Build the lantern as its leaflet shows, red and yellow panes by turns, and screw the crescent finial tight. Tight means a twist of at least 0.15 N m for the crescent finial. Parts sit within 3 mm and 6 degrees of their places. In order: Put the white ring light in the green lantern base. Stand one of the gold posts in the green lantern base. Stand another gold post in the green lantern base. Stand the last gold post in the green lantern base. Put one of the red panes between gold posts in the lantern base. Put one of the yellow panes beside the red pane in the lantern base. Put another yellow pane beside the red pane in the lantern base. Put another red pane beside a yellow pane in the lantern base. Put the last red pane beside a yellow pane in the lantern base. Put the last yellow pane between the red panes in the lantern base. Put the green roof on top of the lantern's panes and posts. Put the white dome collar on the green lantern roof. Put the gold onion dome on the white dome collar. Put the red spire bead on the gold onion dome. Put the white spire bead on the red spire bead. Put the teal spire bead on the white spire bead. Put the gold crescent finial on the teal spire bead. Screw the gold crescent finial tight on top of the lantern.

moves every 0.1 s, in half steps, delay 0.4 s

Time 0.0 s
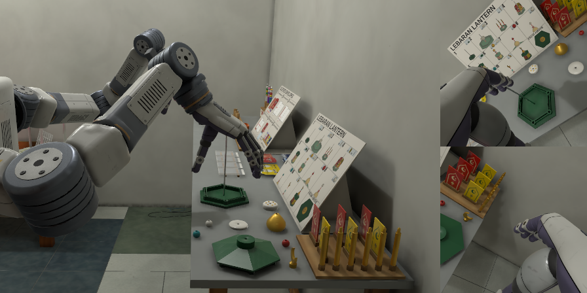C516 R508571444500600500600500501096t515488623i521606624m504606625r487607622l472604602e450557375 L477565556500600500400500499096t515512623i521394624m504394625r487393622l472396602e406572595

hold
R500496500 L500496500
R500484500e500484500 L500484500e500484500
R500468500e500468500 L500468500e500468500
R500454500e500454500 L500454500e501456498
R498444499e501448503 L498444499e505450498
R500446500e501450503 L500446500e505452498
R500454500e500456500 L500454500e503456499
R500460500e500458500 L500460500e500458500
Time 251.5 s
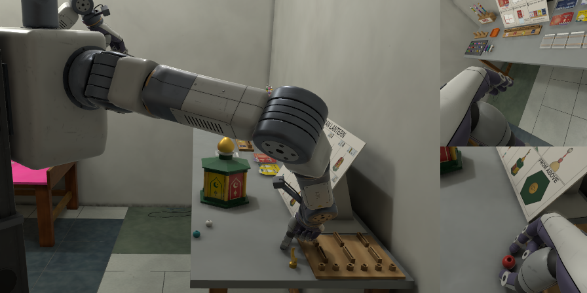C516 R551635492463591521549500587014t515527625i515568625m506543575r490540566l479539559e531540405 L408536621500600500437500422096t515512623i521394624m504394625r487393622l472396602e333543591

Rt500502499i500498499
Rt500506498i501494498m500500498r500500499l500500499
Rt500510496i501490497m500500497r500500497l500500497
Rt500512496i501490497m500500497l501500497
Ri501490497m500500497r500500497
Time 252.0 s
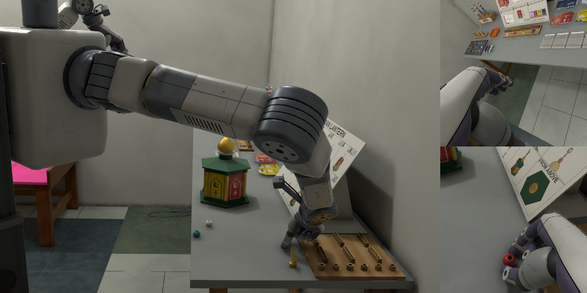C516 R551635492463591521549500587006t516532625i515564626m506543575r490540566l479539559e531540405 L408536621500600500437500422096t515512623i521394624m504394625r487393622l472396602e333543591

Rm500500497r500500497l501501498
R500492500t501510497m500500497l500500498
R500476500m500500497r500500497l500500498
R497458505m500500497r500500497l500500498
R491448516
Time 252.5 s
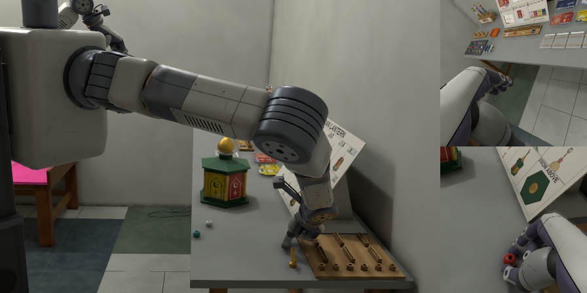C516 R551635492463591521549500587005t515533624i515563625m506544571r490540563l479540556e531540405 L408536621500600500437500422096t515512623i521394624m504394625r487393622l472396602e333543591

R483438532500502500500m500500497r500501497l500501498
R477428547500504500500
R471420557500506500500m500500497
R470418561m500501498r499501499l500501499
R469416563500504500500
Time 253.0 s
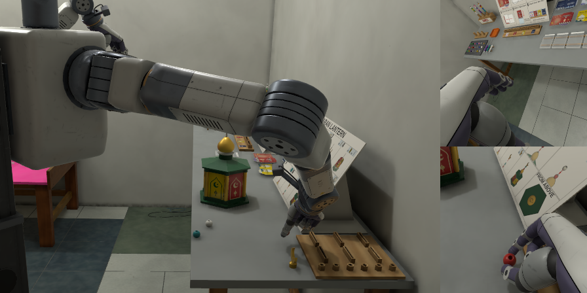C516 R550627495463591521549500587005t515533624i515563625m506544567r490540559l479540553e530537403 L408536621500600500437500422096t515512623i521394624m504394625r487393622l472396602e333543591

R469416563499506502500
R465416565499506502500m500501499r500502499
R464420567500506500500e515476535
R464424571500504500500
R463428573500506500500
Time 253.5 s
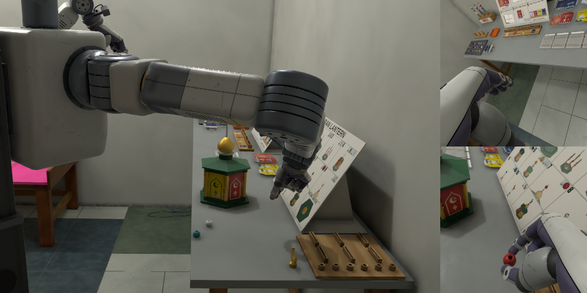C516 R543606509465591522552499585005t515533624i515563625m507545563r490541557l478542551e530532403 L408536621500600500437500422096t515512623i521394624m504394625r487393622l472396602e333543591

R460432574
R460432574502506501500
R459432576e517464570
R458434578500506500500e514458580
R457440579e510458583
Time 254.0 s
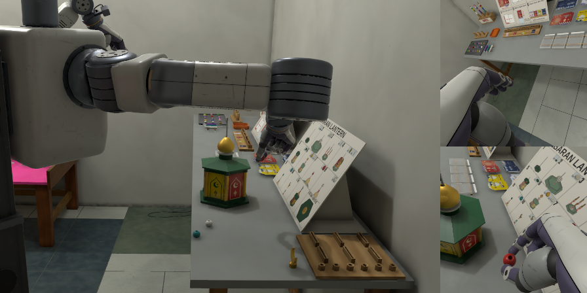C516 R535588525465591524556500583006t515533624i515563625m507545562r490543556l478542551e535527412 L408536621500600500437500422096t515512623i521394624m504394625r487393622l472396602e333543591

R455448585500506500500
R453458588
R453468588500506500500
R456476581e491476593
R466486563500504500500e489478571
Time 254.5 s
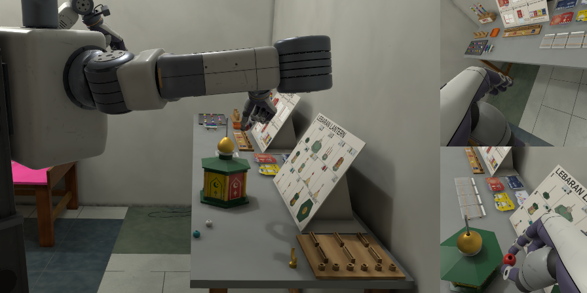C516 R523570547466591525560500580006t515533624i515563625m507545562r490543556l478542551e539518431 L408536621500600500437500422096t515512623i521394624m504394625r487393622l472396602e333543591

R476496541
R486510522
R495516509
R501512503
hold
